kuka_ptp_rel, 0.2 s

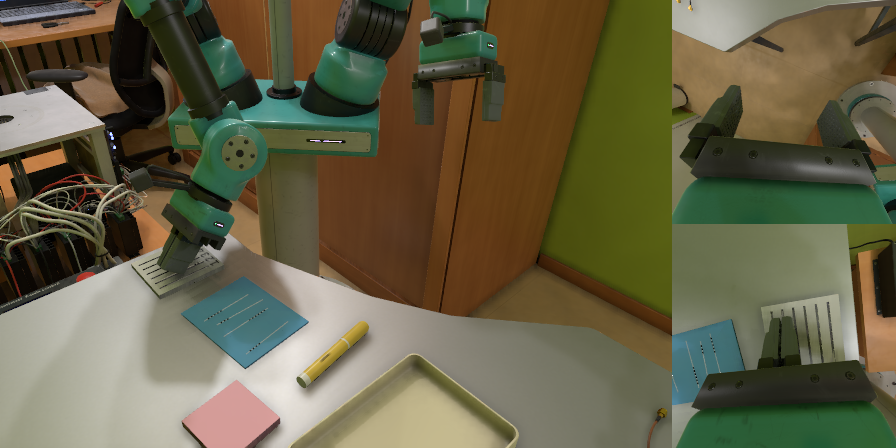R joints -20 57 116 -100 54 -26, 642 -53 30, 47 -45 -76, -69 -72 -1, 1. L joints 16 13 119 139 -21 -22, 517 345 224, 44 6 -90, -53 -79 -31, 94. Camera 1220 231 504, -83 -6 -56, -8 100 1

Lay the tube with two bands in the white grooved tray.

R: GRIP(8.9)
